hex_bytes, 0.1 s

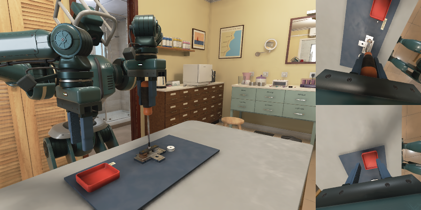R -169 157 388, 0 100 0, -74 0 68, 45. L -32 96 546, 1 100 -1, -78 1 63, 29. Base. Camera 279, 0 19 98, 100 0 0

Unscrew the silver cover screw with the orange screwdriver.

8008008008008008009647F780D7F57FE80BAD0FFF800800800
